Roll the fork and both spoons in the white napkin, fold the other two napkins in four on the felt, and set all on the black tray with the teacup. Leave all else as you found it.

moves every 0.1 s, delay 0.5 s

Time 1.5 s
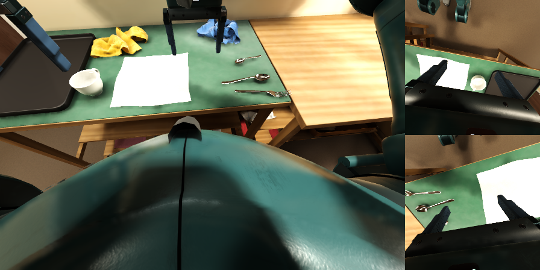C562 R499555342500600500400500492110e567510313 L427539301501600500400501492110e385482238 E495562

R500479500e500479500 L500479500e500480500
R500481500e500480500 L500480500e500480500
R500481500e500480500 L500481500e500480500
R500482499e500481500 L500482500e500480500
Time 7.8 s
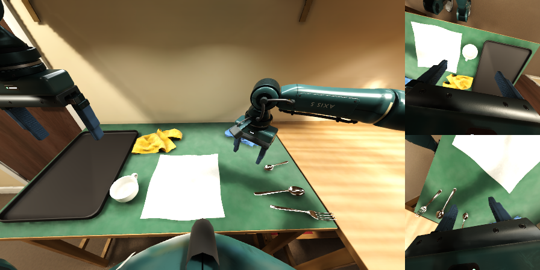C540 R544591323500600500429500571071e611531286 L433548301501600500400501500110e386491242 E500540

R525519490500516500500
R524518491500516500495
R522516492500514500500
R520514493500512500496
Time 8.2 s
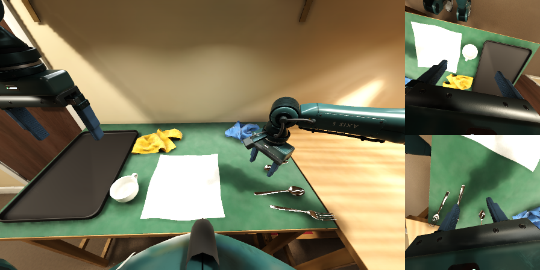C540 R556600318500600500451500587062e620536277 L433548301501600500400501500110e386491242 E500540

R518513493500511499500
R516512494500510500495
R513510495499509500500
R510508496499507500496
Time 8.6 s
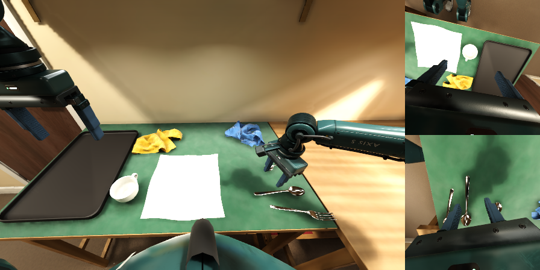C540 R567608314500600500474500596053e626539268 L433548301501600500400501500110e386491242 E500540

R507505498500504500500
R505503499501502500500
hold
hold
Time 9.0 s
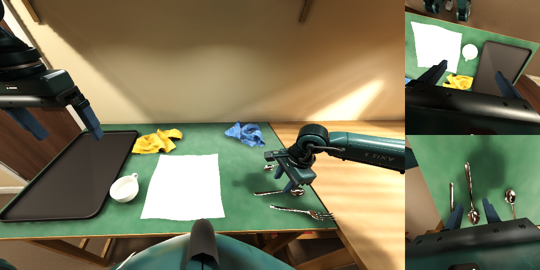C540 R575614311500600500490500599044e629541262 L433548301501600500400501500110e386491242 E500540

hold
R500502500
R500506500499500500494
R500510500
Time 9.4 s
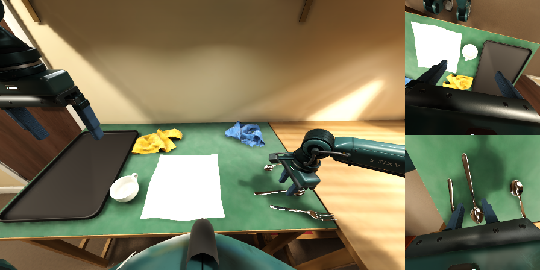C540 R578616310500600500496500600040e630542260 L433548301501600500400501500110e386491242 E500540

R500513501e498499505
R500514502e498499505
R500513502501500500494e498502504
R500510500e499505501
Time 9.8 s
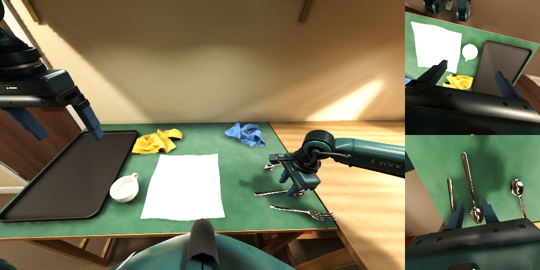C540 R578617310500600500496500600035e630542260 L433548301501600500400501500110e386491242 E500540

R500507500e498505502
hold
hold
hold
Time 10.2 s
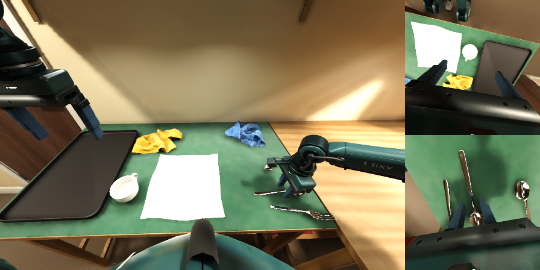C540 R578622311500600500496500600028e629542262 L433548301501600500400501500110e386491242 E500540

hold
R500500500
R500500500500500500472
hold
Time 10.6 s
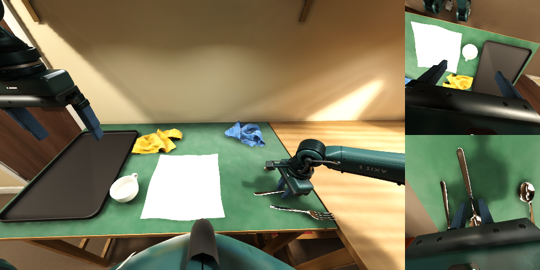C540 R578625311500600500496500600028e629544262 L433548301501600500400501500110e386491242 E500540

hold
hold
hold
hold
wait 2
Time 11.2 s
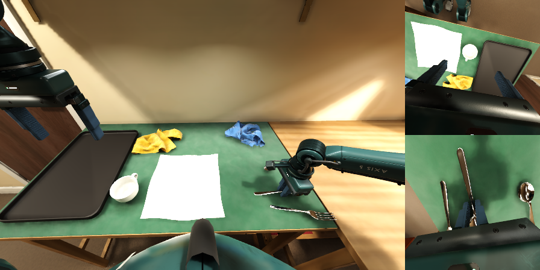C540 R578625311500600500496500600007e629544262 L433548301501600500400501500110e386491242 E500540

R499497501
R499492501
R498487500500499500500
R498484500
R498483501500498500500
R497483501500498500500
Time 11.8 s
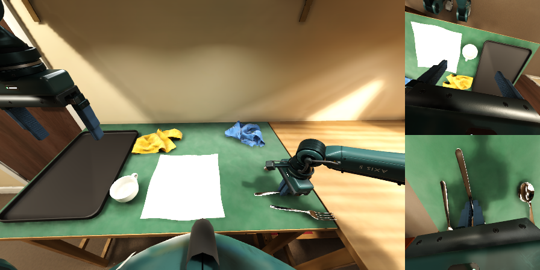C540 R578624311500600500496500600006e629544262 L433548301501600500400501500110e386491242 E500540

R496486500500498500500
R495490501500497500500
R494495502499496500500
R492499502500495500500
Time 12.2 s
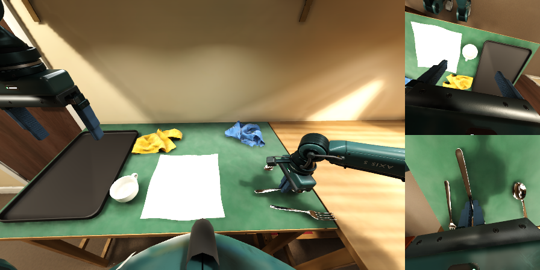C540 R577618311500600500494500600006e629542262 L433548301501600500400501500110e386491242 E500540

R489500502500494500500
R485500503500492500500
R482500504500490500500
R479501505500488500500
